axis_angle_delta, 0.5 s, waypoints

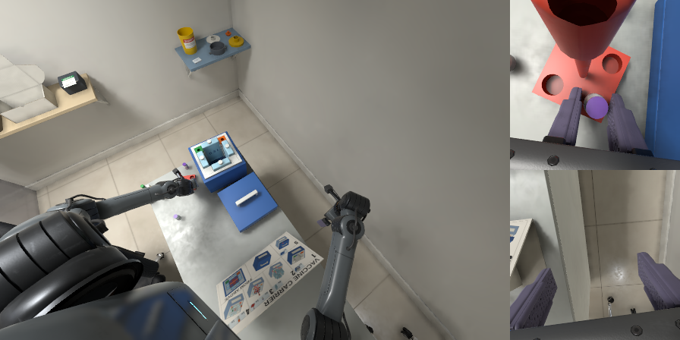R 521 -121 220, 1 3 -100, 97 -24 1, 94. L 275 538 45, 21 37 -90, 88 -47 1, 32. Base. Camera 208 37 1002, 34 26 -91, 61 -80 0

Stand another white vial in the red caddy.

right position: 0.0 0.0 0.0
left position: -3.2 -2.1 5.1; rotation: -0.40 0.54 -0.74 0.7
base: 0.0 0.0 0.0
